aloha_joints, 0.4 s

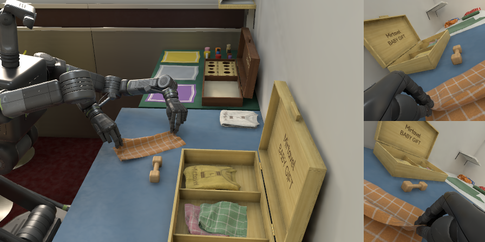R joints 116 -2 -119 115 -111 112 -10, 444 -49 837, 39 -16 -91, 55 -75 37, 0, tips 16 43 124, 25 49 125, 6 45 125, -10 43 56, -22 42 51. L joints 68 25 -42 65 95 -63 -38, 644 81 835, 0 -44 -90, -51 77 -38, 0, tips 12 -40 126, 24 -48 125, 7 -52 127, -11 -43 55, -22 -42 51. Torso joints 182. Base. Camera 796 -1199 1561, -8 88 -47, 100 8 -1
[1.183, 0.443, -0.725, 1.143, 1.656, -1.103, -0.661, 0.00, 0.012, -0.040, 0.126, 0.024, -0.048, 0.125, 0.007, -0.052, 0.127, -0.011, -0.043, 0.055, -0.022, -0.042, 0.051, 2.021, -0.031, -2.068, 2.014, -1.933, 1.960, -0.178, 0.00, 0.016, 0.043, 0.124, 0.025, 0.049, 0.125, 0.006, 0.045, 0.125, -0.010, 0.043, 0.056, -0.022, 0.042, 0.051, 0.182, 0.000, 0.000, 0.000]

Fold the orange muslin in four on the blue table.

[1.167, 0.452, -0.722, 1.151, 1.660, -1.101, -0.673, 0.00, 0.017, -0.063, 0.118, 0.021, -0.040, 0.121, 0.005, -0.040, 0.121, -0.010, -0.043, 0.056, -0.022, -0.042, 0.050, 1.963, -0.029, -2.047, 2.004, -1.972, 2.005, -0.181, 0.00, 0.019, 0.075, 0.107, 0.018, 0.032, 0.117, 0.004, 0.032, 0.116, -0.010, 0.043, 0.056, -0.021, 0.042, 0.051, 0.182, 0.000, 0.000, 0.000]
